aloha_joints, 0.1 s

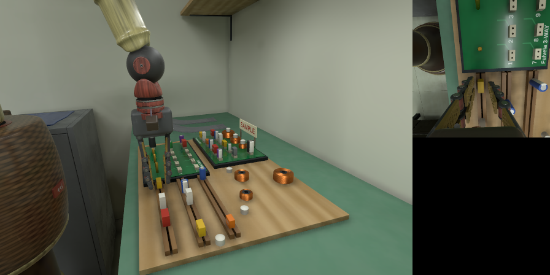R joints 9 15 40 105 0 20 -105, 475 -67 51, 0 0 -100, 99 10 0, 30. Torso joints 263. Camera 511 -604 325, 16 94 -31, 98 -18 -4
[0.152, 0.264, 0.696, 1.833, 0.001, 0.347, -1.827, 0.23, 0.263]

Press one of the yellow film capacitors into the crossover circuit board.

[0.151, 0.264, 0.697, 1.833, 0.000, 0.345, -1.826, 0.00, 0.263]
